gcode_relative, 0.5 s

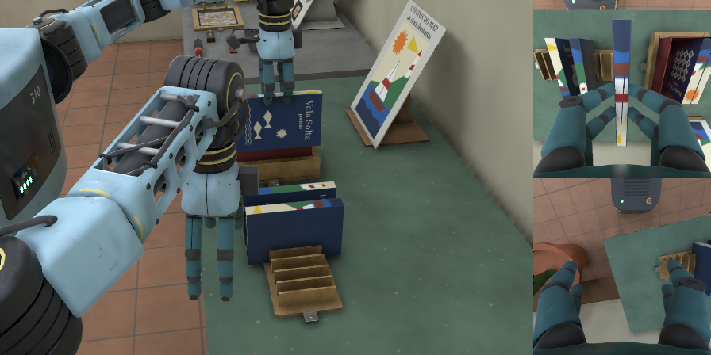R 392 -125 283, 0 0 -100, 0 100 0, 112, tips 19 -66 131, 19 66 131, -19 66 131, -19 -66 131. L 442 363 270, 0 -1 -100, -20 98 -1, 11, tips 19 13 130, 19 -14 130, -19 -14 131, -19 13 130. Base. Camera 496 -691 764, -6 84 -55, 100 6 -2

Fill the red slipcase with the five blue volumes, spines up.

T2 G91 G1 X-25.3 Y107.8 Z0.5 A0.0 B0.0 C0.0 S0.0
